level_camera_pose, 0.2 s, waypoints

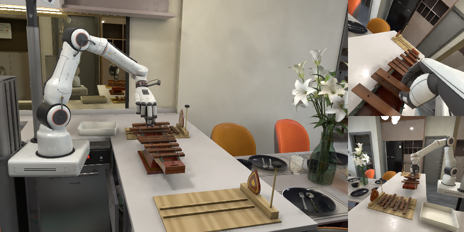R -117 416 1515, 0 100 -2, 36 -2 -93, 19, tips 22 46 176, 34 87 178, 8 87 178, -15 61 79, -31 60 72. Base. Camera 589, 1 24 97, 100 -5 0
R471604629500600498536498407019t500500500i500500500m500500500r500500500l500500500 B500500500

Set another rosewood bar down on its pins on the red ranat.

R474607623501600496530496405005t502524492i498488496m499488495l501499501 B500499500
